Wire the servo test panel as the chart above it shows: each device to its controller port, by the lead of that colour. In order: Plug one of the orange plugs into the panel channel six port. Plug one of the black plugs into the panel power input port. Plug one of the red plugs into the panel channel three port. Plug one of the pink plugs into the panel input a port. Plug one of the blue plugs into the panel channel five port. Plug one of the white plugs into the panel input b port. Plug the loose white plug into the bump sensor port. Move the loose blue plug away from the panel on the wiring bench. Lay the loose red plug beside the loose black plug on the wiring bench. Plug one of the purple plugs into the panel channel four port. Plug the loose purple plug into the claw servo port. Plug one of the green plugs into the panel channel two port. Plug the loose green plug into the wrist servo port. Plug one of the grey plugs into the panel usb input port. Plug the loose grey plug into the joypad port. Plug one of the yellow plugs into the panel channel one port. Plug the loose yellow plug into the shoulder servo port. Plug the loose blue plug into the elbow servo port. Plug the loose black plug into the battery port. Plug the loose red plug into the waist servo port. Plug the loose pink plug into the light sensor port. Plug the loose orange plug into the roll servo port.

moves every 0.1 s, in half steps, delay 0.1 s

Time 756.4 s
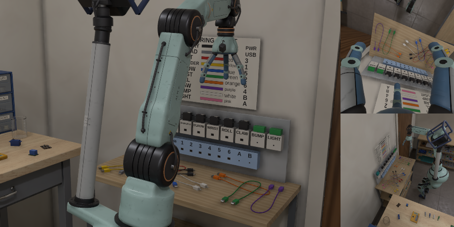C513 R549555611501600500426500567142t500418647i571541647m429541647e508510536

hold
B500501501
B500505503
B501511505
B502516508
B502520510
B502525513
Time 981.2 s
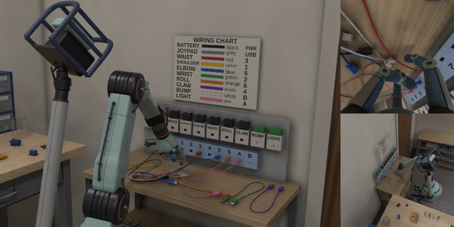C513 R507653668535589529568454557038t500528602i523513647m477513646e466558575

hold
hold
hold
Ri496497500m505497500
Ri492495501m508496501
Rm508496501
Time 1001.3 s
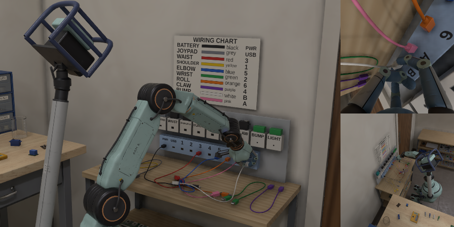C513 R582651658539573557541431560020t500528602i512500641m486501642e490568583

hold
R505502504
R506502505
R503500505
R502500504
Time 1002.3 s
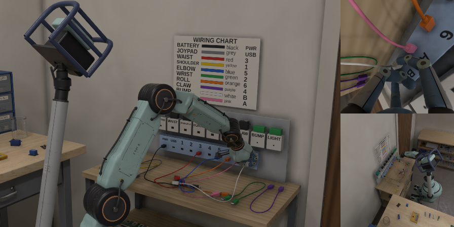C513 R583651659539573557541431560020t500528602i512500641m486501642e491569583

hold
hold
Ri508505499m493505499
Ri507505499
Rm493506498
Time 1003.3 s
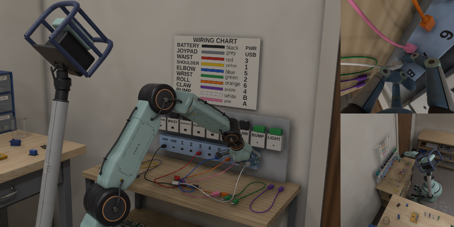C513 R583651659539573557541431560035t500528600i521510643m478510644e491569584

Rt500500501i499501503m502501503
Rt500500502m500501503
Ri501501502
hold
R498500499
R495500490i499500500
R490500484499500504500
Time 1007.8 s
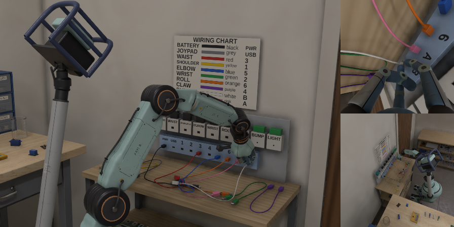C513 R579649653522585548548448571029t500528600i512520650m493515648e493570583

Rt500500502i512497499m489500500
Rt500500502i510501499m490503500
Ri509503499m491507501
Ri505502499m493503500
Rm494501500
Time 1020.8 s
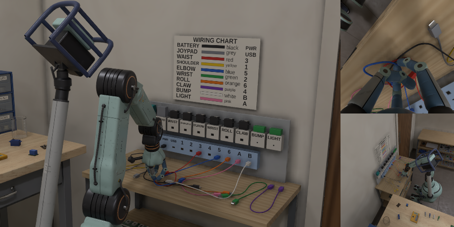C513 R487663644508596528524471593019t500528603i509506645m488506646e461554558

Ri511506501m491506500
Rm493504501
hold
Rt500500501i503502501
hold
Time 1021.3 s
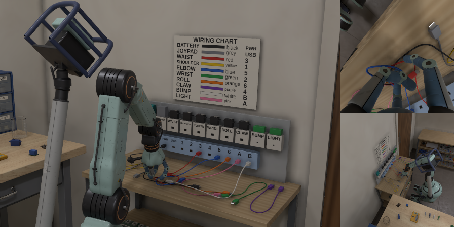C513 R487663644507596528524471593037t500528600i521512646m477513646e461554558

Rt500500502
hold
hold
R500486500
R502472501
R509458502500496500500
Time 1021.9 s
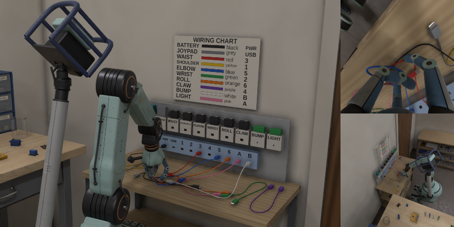C513 R487661644507596528524471593038t500528602i522513647m477513647e460554556

R517454504500490500500
R535460509502484501500
R553470512502476501500
R560476513500472500500
R559478514498474499500
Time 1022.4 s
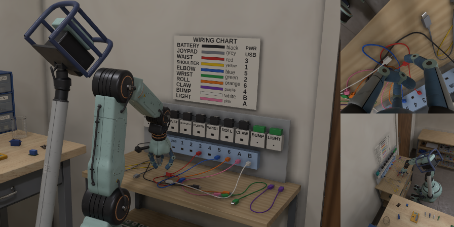C513 R496651646502595530510470595038t500528602i522513647m477513647e459554558

R548482512501480498500
R535488509501484498500
R517492504
hold
R501500498500500500500
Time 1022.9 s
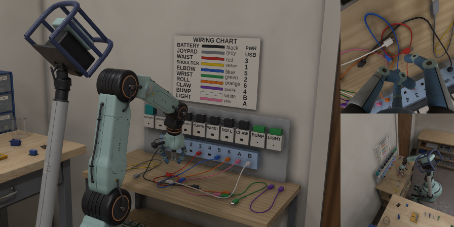C513 R505647648499595530496470595038t500528603i522513647m477513647e461555563

hold
hold
hold
R501496498501494498500
R501492496503484500500
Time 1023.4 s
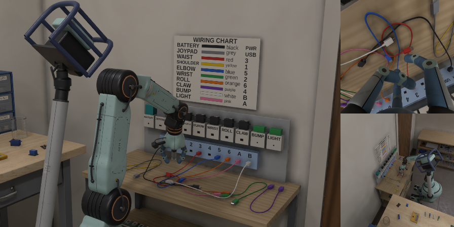C513 R505647648498595530494470595038t500528603i522513647m477513647e461555563

R501488493507474501500
R501484490509464502500
R500484487510458504500
R502486489512454505500
R502490489512454505500
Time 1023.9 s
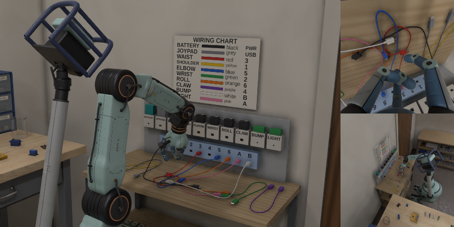C513 R505643645485592535463462585038t500528602i522513647m477513647e460555563

R502498489512452505500
R501508490510452506500
R502516491509454508500
R502520491506456508500
R501524490506458508500
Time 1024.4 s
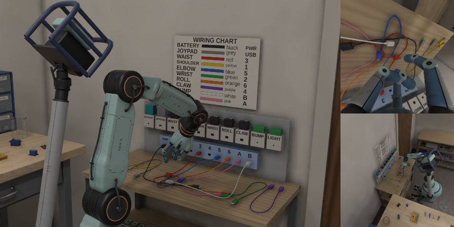C513 R505645642463588532434452558038t500528603i522513647m477513647e467557570

R500530494506468505500
R500534497503480505500
R500532497500490503500
R501524498500496500500
R500512500
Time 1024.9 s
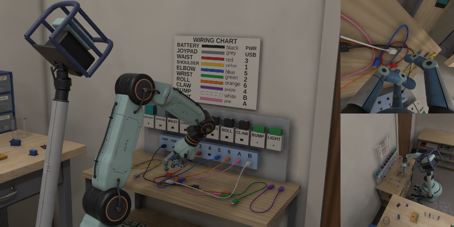C513 R505653641455585527427448544038t500528603i522513647m477513647e473560576

hold
hold
hold
R499516502
R500534503500498500500
R502546501
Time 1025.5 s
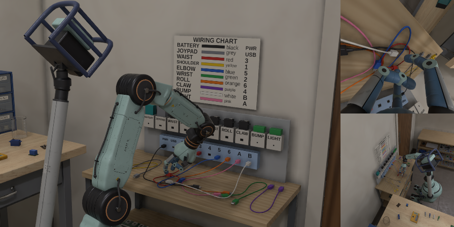C513 R505657642455585526426448543038t500528602i522513647m477513647e475560577

R502550501500498500500
R500538500
R500526500
R500514500
R500506500
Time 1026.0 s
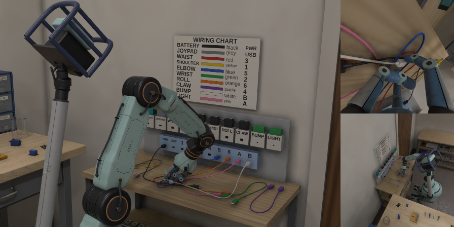C513 R505666642455585526426448542038t500528602i522513647m477513647e479563580

hold
hold
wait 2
Ri491495500m508496500
Ri485491495m514492496
Ri483490492m517490492
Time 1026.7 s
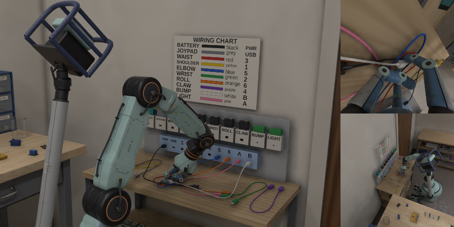C513 R505666642455585526426448543030t500528602i517510647m482510646e479563580

Ri483490491m517490491
Ri483492490m517492490
Ri482495489m518495489
Rm519498490
hold
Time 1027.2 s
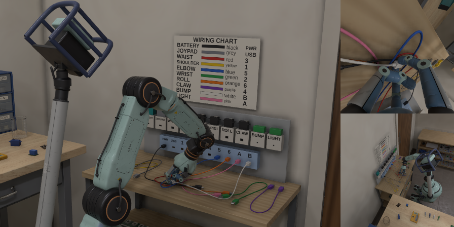C513 R505666642455585526426448543021t500528603i512502643m486503643e479563580

hold
Rt500500498
hold
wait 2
R500490500
R502478501
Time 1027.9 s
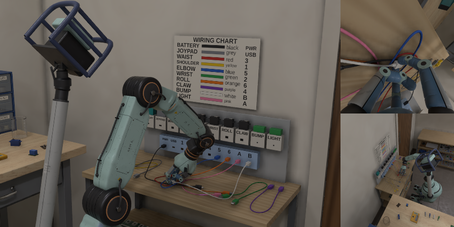C513 R505666642455585526426448543021t500528601i513502642m486503643e478562580

R508464499500504500500
R518454497502512501500
R539452497502524501500
R561456497502538504500
R575460496503546503500
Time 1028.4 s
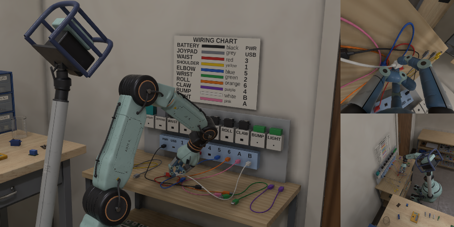C513 R511655642458585533433447552020t500528601i513502642m486503643e476561576

R580462495505552504500
R585462497505554504500
R585464497503554503500
R584464498504554501500
R581464498506554500500
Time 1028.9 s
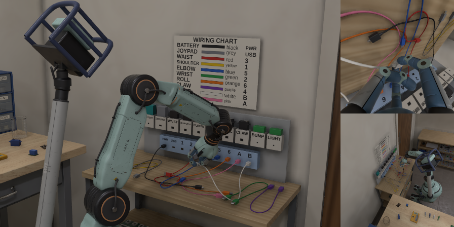C513 R534644641476582552467443575021t500528601i513502642m486503643e477560574

R581464498506554500500
R579464500506552500500
R581464501506554500500
R581464501504554498500
R582464502504554498500
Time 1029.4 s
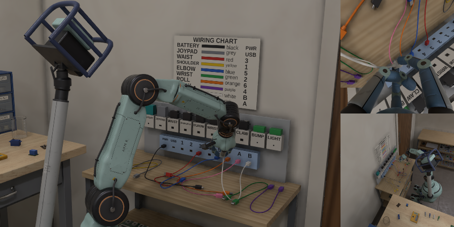C513 R558634642505579561508439579020t500528601i513502642m486503643e477560573

R581464504505554497500
R579468507505552497500
R572472512503546497500
R560486520503534497500
R542500525503520497500
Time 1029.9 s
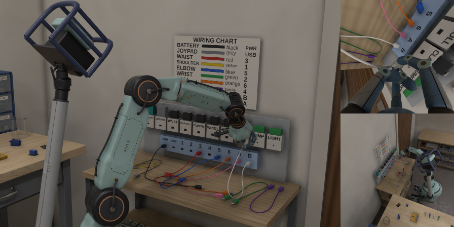C513 R580625644534577555541436565021t500528601i513502642m486503643e482562575

R526508522
R513508516
R505506510498500499500
R502502504
hold
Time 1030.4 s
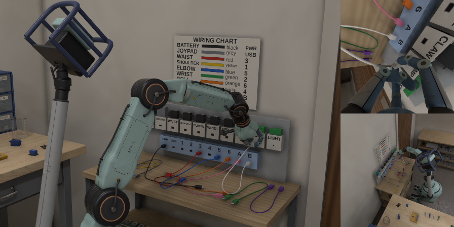C513 R585627648538576553544435562020t500528601i513502642m486503643e485564578

hold
hold
R506500508501496498500
R511502515504494498500
R513502516504494498500
R510502516
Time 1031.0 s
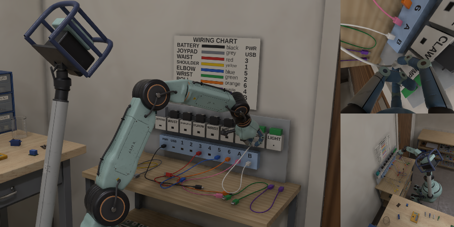C513 R586627651537575555542434562021t500528601i513502642m486503643e487565578

R508500515
R508500512
R506500511
R506500511
R503502508
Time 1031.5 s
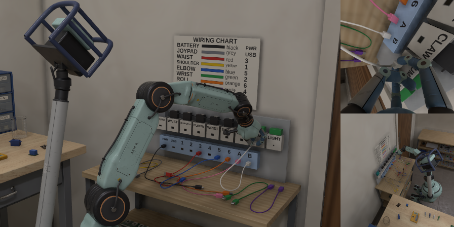C513 R588627654537574556541433562020t500528601i512501642m486502642e489567580

hold
hold
hold
hold
hold
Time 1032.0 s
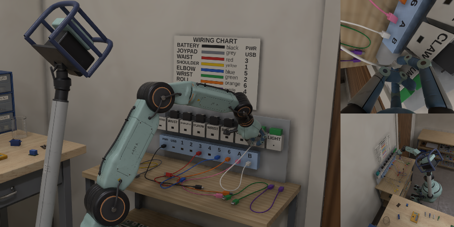C513 R589627654537574556541433562020t500528601i512500641m486501642e490567580

hold
R503502505
hold
R503502505
R503500505
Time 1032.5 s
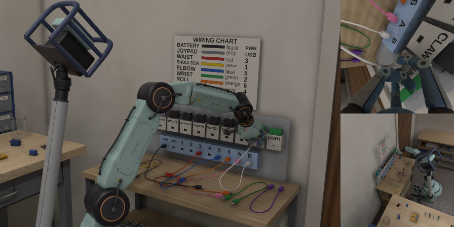C513 R589627654537574556541433562020t500528601i512500641m486501642e490567580

hold
hold
R500502503
hold
hold
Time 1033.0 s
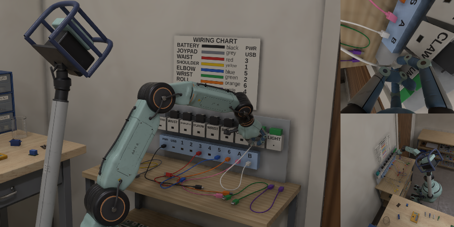C513 R589627655537574556541433562020t500528601i513500641m486501642e490567580

R500500503
hold
hold
Ri504504499m496504499
Rt500500499i507505499m493505499
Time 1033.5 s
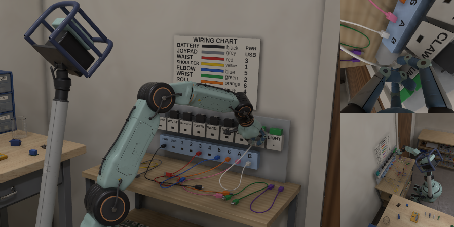C513 R589627655537574556541433562020t500528601i513500641m486501642e490567580

hold
Ri507505498m493505498
Rt500500501i507507503m494506503
Ri503506505m498505505
Rt500500502i497503504m503502504
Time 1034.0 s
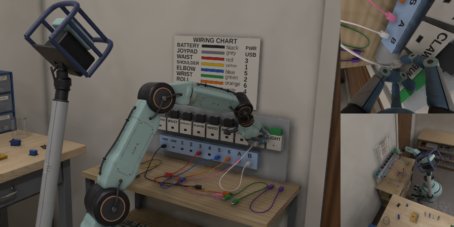C513 R589627655537574556541433562032t500528600i521506640m478507640e490567580

Rt500500502i497501503m503501503
Ri498501503m503501502
hold
hold
Ri499500500
R500500497
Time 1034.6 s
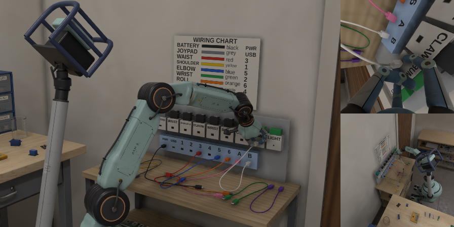C513 R589627655537574556541433562034t500528602i520511647m480512646e490567580

R495500490
R489500485499498502500
R487500481492498506500
R490502481485498514500
R493504483483496517500
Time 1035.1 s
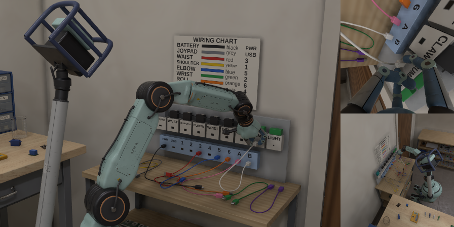C513 R587627651532579552543439566033t500528602i520511646m480512646e490567580

R496502486484496515500
R497502492489498509500
R498500499496498505500
hold
hold
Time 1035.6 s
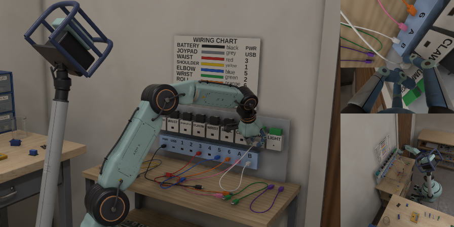C513 R586627649525585546546448572033t500528603i520511646m480512646e493569581

Ri491495501m508495501
hold
Ri491495500m509495500
hold
hold
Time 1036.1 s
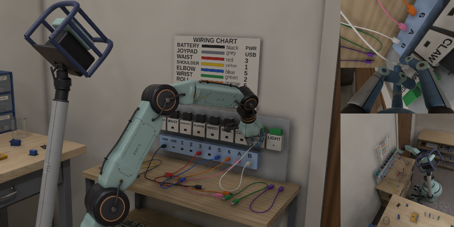C513 R586627649525585546546448572020t500528603i511506647m489507647e493569581

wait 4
Rt500500499
Rt500500498
hold
hold
R503500503
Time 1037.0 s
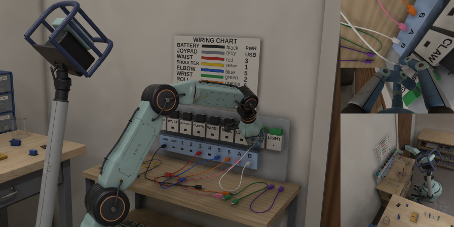C513 R586627649525585546546448572019t500528601i511506647m490506647e493569581

R505500507t500500501
R506498511
R507498514t500500502
R508498515i499505500m501505500
R510498516i498510501m501510502
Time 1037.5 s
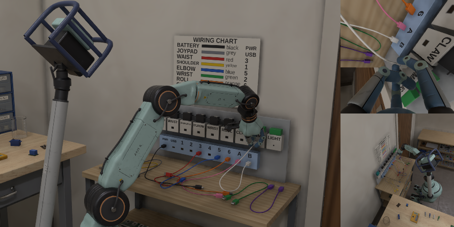C513 R587627650524585546546448572017t500528602i511501646m489500645e495570582

R511498518t500500498i498516501m501517502
R511498520i500518503m499518504
R511498520i503519504m496520505
R510498516i500507502m501507502
R510500516i499512504m501512503
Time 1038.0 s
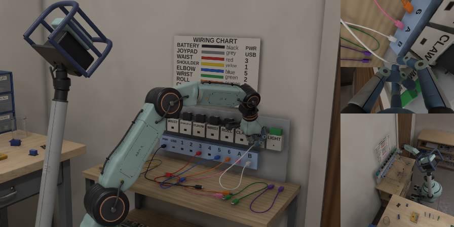C513 R588626652524586545546449572017t500528600i511500644m489500645e497572583

R508504515t500500501i497515504m501517505
R500504503i498516504m499518505
R494502492t500500502i501518505m497519506
R492498488i503519505m495521505
R490494487
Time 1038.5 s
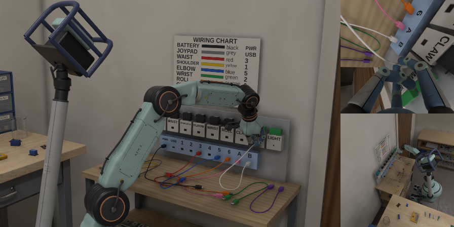C513 R586626650524585546546448572020t500528602i510508648m489507648e494570582

R494494492
R498498499t500500498i500491496m504488495
R500500500i501483496m505482494
hold
Ri511500499m490501499
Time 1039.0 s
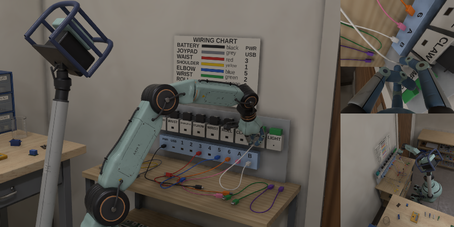C513 R586626649525585546546448572019t500528601i513502647m489502646e493569581

Rt500500501i507507499m493507499
Ri506509499m492509500
Rt500500502i505508501m493508501
Rt500500501
Rm496503501
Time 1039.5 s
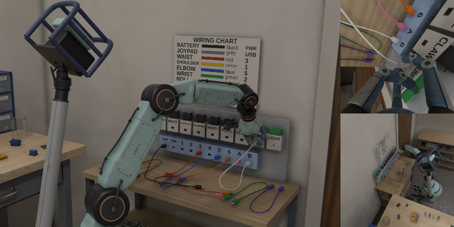C513 R586626649525585546546448572036t500528602i522511647m479512646e493569581

hold
Ri501501500
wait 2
R495490493
R487482484
R474474475
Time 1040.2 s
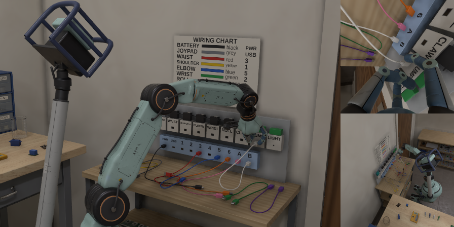C513 R584624647525585546546448572038t500528602i523513647m477513646e491567580

R460476473
R439494482497500500500
R420516495496500502500
R410530504496500502500
R404536507496500502500
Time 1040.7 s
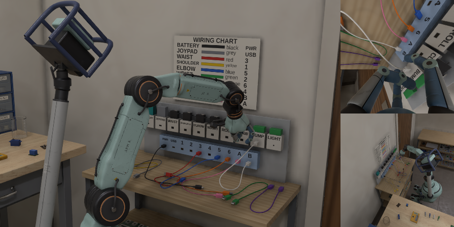C513 R567625643525586545546449572038t500528602i523513647m477513646e476560574

R403538509494500500500
R406540508
R403540509496500502500
R403538509
R404540510496500502500
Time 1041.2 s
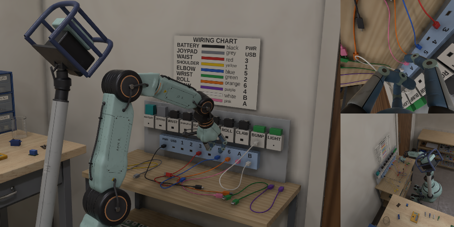C513 R540636645525587542546451574038t500528602i523513647m477513646e461555565

R406540508495500503500
R408540508
R414540508496498502500
R431544507
R455544503499500502500
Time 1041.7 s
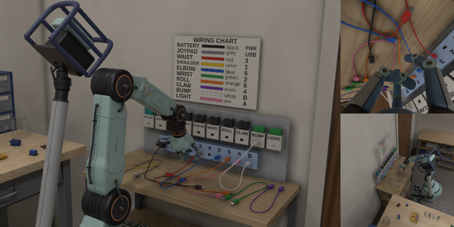C513 R516647647524589539546454576038t500528602i523513647m477513646e458554558

R477536502
R492526501
hold
R500504500
hold
